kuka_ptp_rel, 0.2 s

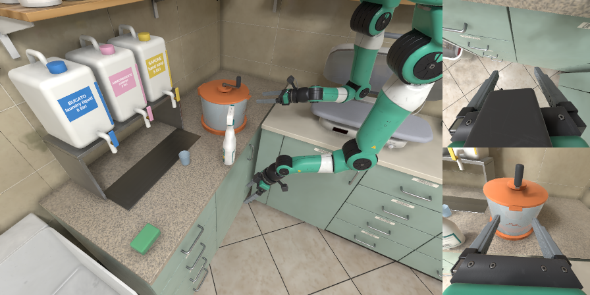R joints -32 -25 126 122 56 61, 339 -187 1095, 91 -25 -33, -26 -96 2, 71. L joints 0 -6 78 0 -43 0, 329 200 828, 48 0 -88, 0 -100 0, 80. Torso joints 456. Base. Camera 319 772 1618, 17 -72 -68, -97 -23 1

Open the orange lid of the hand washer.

R: PTP_REL {A1 6.26, A2 3.11, A3 -6.34, A4 -1.77, A5 -8.52, A6 1.83}
R: GRIP(66.1)
